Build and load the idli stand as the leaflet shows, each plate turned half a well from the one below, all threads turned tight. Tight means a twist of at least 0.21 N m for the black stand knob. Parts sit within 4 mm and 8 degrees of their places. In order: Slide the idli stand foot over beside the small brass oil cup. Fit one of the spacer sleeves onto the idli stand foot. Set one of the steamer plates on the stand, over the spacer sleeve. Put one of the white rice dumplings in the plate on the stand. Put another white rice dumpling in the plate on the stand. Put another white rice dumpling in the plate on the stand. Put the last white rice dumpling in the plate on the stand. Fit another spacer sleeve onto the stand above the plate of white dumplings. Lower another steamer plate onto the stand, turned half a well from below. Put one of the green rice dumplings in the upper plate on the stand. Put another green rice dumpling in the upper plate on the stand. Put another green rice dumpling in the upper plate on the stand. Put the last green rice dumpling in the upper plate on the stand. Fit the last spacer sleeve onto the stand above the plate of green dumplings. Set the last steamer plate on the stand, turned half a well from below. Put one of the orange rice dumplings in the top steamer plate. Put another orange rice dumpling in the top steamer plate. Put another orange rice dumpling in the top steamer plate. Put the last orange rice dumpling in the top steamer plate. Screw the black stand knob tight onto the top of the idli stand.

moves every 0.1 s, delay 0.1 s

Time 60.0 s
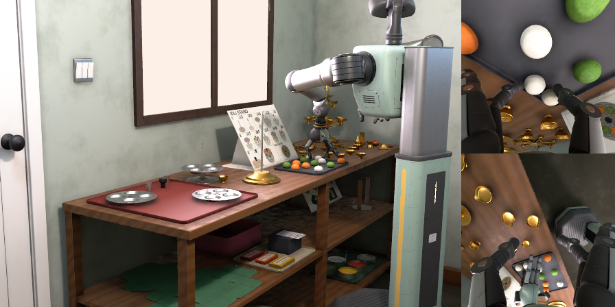C510 R676587974500600500559500419064t500458645i523599632m500540647r477599632e741496945 L609630949498598520400499492048t500534645i523401632m500468646r477398629e574536875

hold
hold
L498498498
hold
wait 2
L500501499t500497500m500503500
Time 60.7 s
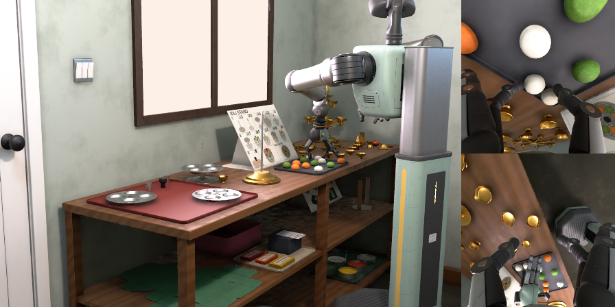C510 R676587974500600500559500419064t500458645i523599632m500540647r477599632e741496945 L609630949498598521400499492048t500534645i523401632m500468646r477398629e574536875

L500503499t500495500m500505500
L500503499
Lt500495500m500505500
Lt500495500m500505500
L500499498t500495500m500505500
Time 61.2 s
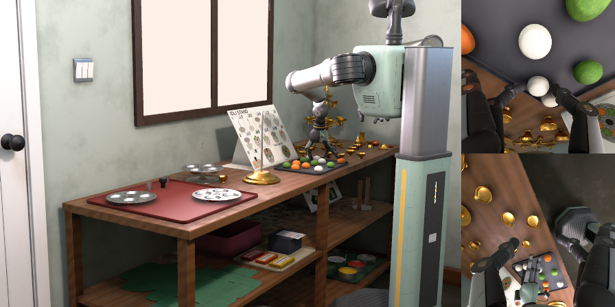C510 R676587974500600500559500419064t500458645i523599632m500540647r477599632e741496945 L609631950498598521400499492038t500529645i523401632m500474646r477398629e575536875

Lt500499500m500501500
Lt500497499i500498498m500505499r500501501
Lt500496499i500501501m500507498r500505504
Lt500495499i500503502m500508498r500506505
L500498498i500503502r500506505
L499494498i500503502r500506505
L496482495i500506504r500506505
